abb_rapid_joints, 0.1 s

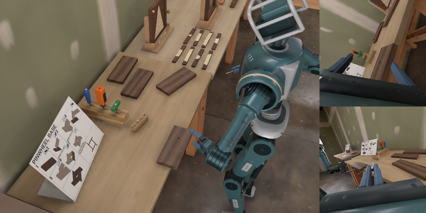R joints -59 11 27 126 -50 62 -109, 217 -235 997, 70 71 0, 71 -70 0, 8. L joints 32 61 -117 105 -95 -73 -116, 309 223 873, 89 -45 -5, -13 -16 -98, 110. Torso joints 495. Base. Camera 26 1328 2240, 27 -65 -71, -93 -37 -2
T_ROB_R: MoveAbsJ [-58.9,11.3,27.4,125.5,-50.4,62.0,-108.9], vmax, fine, tool0;
T_ROB_R: g_MoveTo 8.4;
T_ROB_L: MoveAbsJ [32.3,61.5,-117.3,104.8,-94.8,-73.1,-115.6], vmax, fine, tool0;
T_ROB_L: g_MoveTo 110.0;
Set_torso [495.3];
Set_base [0.0,0.0,0.0];

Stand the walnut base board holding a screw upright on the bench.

T_ROB_R: g_MoveTo 0.2;
T_ROB_L: MoveAbsJ [34.0,59.8,-120.7,100.5,-99.7,-74.4,-118.5], vmax, fine, tool0;
Set_base [0.1,0.0,0.0];
